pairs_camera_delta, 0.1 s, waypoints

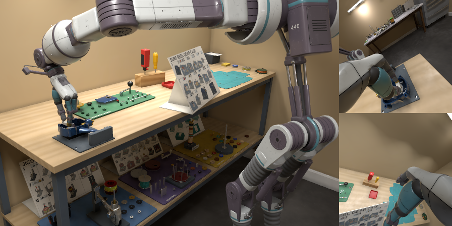R 165 -631 1653, -3 93 37, -43 -35 83, 119, tips 21 -14 152, 30 130 154, 6 130 155. L -405 19 1257, -3 93 36, -81 -24 54, 8, tips 21 -37 153, 24 -76 155, 9 -56 78. Base. Camera 584, 3 -93 -37

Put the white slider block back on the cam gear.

R: position x=+0 y=+0 z=+0 rotation rx=-0.1 ry=-0.1 rz=-0.1 thumb thumb_x=+0 thumb_y=+0 thumb_z=+0 | L: position x=-1 y=+13 z=+5 rotation rx=+0.1 ry=+0.4 rz=+0.2 grip=-8 thumb thumb_x=+1 thumb_y=-11 thumb_z=-3 index index_x=+1 index_y=+9 index_z=-3 middle middle_x=+0 middle_y=+0 middle_z=+0 | base forward=+0 left=+0 turn_left=+0.0
